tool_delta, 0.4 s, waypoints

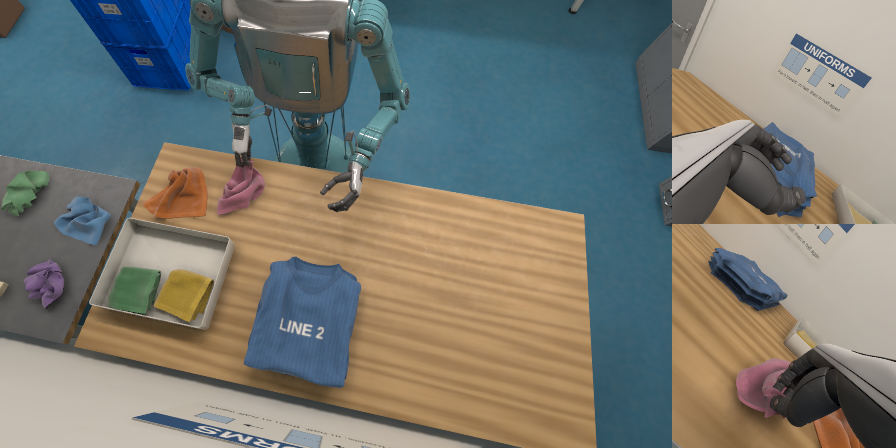R -327 1115 686, -2 99 -14, -19 -14 -97, 3, tips 17 41 122, 22 59 125, 4 59 125. L -31 986 473, -87 25 -44, -45 0 89, 36, tips 15 -22 125, 21 -72 126, 4 -73 125. Base. Camera 1982, -1 93 37, 100 1 0

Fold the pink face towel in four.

R500501498500500500497t502526487i498483493m501491496 L500500500500500500501t500500500i500500500m500500500
